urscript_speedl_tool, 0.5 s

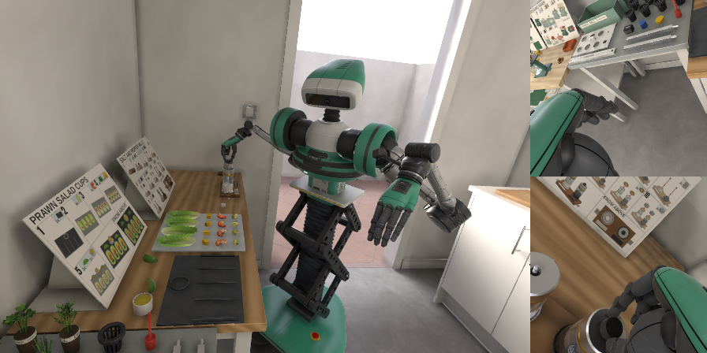R -164 445 1503, 0 100 0, -97 -1 -26, 9, tips 8 28 125, 21 61 126, 7 45 72, -10 41 63, -22 40 57. L 331 333 624, 0 100 0, 68 0 73, 96, tips 15 12 123, 21 -106 124, 4 -106 125, -13 -107 122, -28 -104 102. Base. Camera 1397, 3 33 94, 100 -10 0

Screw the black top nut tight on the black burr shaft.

speedl(in_tool([0.000, 0.000, 0.000, 0.00, 0.00, 0.00]), a=5) # right
rq_move(211) # right
set_thumb([0.000, -0.027, 0.002]) # right
set_index([-0.005, 0.027, 0.005]) # right
set_middle([0.000, 0.000, 0.000]) # right
set_ring([0.000, 0.000, 0.000]) # right
set_little([0.000, 0.000, 0.000]) # right
speedl(in_tool([0.000, 0.000, 0.000, 0.00, 0.00, 0.00]), a=5) # left
rq_move(0) # left
set_thumb([0.000, 0.000, 0.000]) # left
set_index([0.000, 0.000, 0.000]) # left
set_middle([0.000, 0.000, 0.000]) # left
set_ring([0.000, 0.000, 0.000]) # left
set_little([0.000, 0.000, 0.000]) # left
set_base([0.000, 0.000, 0.000])
